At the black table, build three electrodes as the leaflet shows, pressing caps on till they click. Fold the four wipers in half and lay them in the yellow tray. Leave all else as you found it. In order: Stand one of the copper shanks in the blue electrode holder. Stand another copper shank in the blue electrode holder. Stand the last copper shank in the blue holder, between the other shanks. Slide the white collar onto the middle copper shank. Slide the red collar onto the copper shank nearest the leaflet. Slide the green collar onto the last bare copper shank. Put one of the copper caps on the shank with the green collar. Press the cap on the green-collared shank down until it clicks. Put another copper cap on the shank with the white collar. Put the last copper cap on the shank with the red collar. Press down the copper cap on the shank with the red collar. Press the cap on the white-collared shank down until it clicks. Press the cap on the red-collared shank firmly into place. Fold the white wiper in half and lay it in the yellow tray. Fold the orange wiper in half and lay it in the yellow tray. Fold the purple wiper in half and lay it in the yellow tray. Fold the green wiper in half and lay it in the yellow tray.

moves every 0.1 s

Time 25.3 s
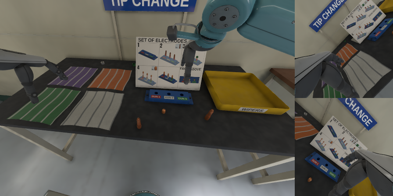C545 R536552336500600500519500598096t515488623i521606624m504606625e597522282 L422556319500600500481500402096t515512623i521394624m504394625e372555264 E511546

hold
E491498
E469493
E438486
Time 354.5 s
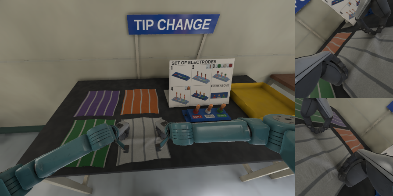C543 R519631320500600500467500594005t515535621i520548622m504563623e599569289 L473631318500600500477500403002t516455619i520443623m504432623e402596262 E500543

Rt503517494i499486495m500495499 Lt499509505i501498503m500502502
Rt503518494i500485494m500495499 Lt499500502i500500502m500503501
Ri498487494m501496499 Lt500498501i500502501m500504501
R500500500t504513496i498486494m501496500 L500500500500500500500t500496500i500504500m500505500
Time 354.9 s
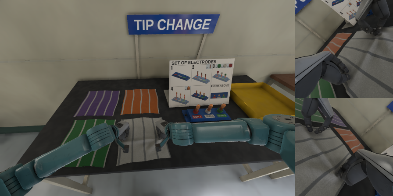C543 R519631320500600500467500594000t512542620i520544623m504557622e599569290 L473630318500600500477500403009t515462625i521443625m504433626e402596263 E500543

Rt505514495i498486493 Lt500495500i500505500m500506500
Rt506515495m500497500 Li500505500m500506500
Rt506516494m500497500 Lt500496500i500505500m500506500
Rm500496499 Lt500495500i500506499m500506500
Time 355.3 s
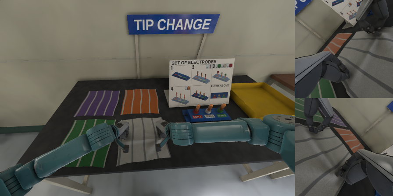C543 R519631320500600500467500594000t511544620i521541622m505555623e599569289 L473630318500600501477501403001t515459625i521447626m504438626e402596263 E500543

Rt506515494i498489494 Li500506498m500507499
Lt500494499m500507499
Lm500507499
Rm500496499 Lm500506500
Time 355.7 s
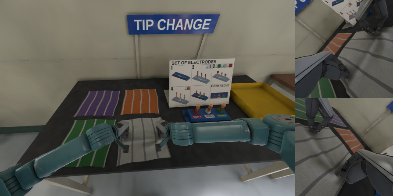C543 R519631320500600500467500594000t511545620i520542622m505554623e599569289 L473630318500600500477500403000t515457625i522448626m504446625e402596263 E500543

Lm500505500
Lm500506500
R500499500 Lt501503498i499498499m500498499
R500496501t507515494 L500499499t501508499i500493500m500490499
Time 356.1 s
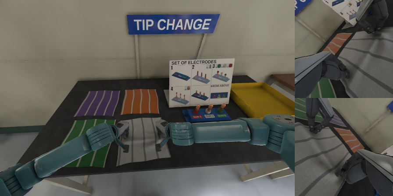C543 R519631320500600500467500594000t510545620i520542622m505554623e599569289 L473630318500600500477500403000t515458625i521448626m504450626e402596263 E500543

R500494501 L500497499499499500500t500513499i500488499m500484499
R500493500 L500494500t500517500i500483500m500480500
R500493500 L500493500500500500500t500519500i500481500m500482500
R500493500m500495498 L500493500t500519500i500481500m500483500
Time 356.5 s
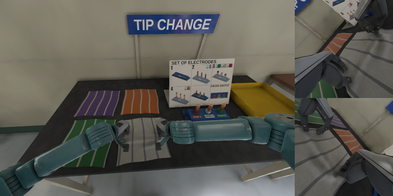C543 R519628320500600500467500594000t511545621i520542622m505554623e600568290 L473628318500600500478500403029t515475625i521431625m504429625e403596263 E500543

R500494500 L500494500t500519500i500482500m500484500
Lt500519500i500482500m500483500
L500499501t500514500m500487500
Rt507513495i499493496m500496498
